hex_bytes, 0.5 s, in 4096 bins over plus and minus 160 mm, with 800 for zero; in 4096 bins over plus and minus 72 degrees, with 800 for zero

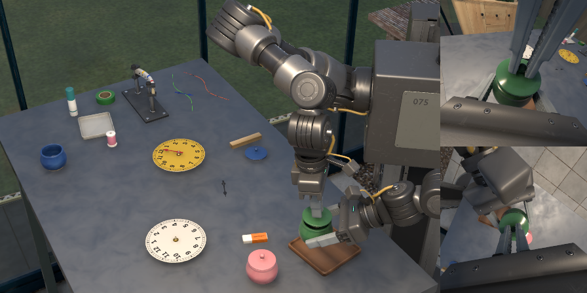R 183 1022 1092, 13 99 -4, -26 0 -96, 10. L 179 1085 1092, -85 50 15, 18 0 98, 73. Camera 1244, -2 61 79, 100 3 0

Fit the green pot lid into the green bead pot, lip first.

7E5800886800800800FFF8008008008008008006D4
